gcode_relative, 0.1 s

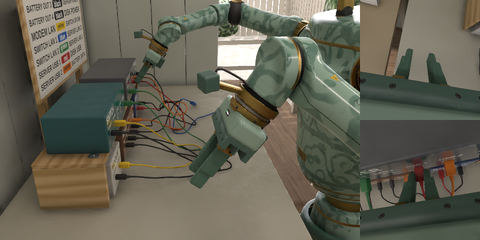R 656 -328 993, 56 2 -83, 1 -100 -1, 16. L 480 402 1042, 59 0 -81, 1 -100 0, 29. Base. Camera 506 859 1324, 0 -92 -39, -100 1 -2

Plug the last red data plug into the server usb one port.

T1 G91 G1 X0.0 Y0.0 Z0.0 A0.0 B0.0 C0.0 S27.8
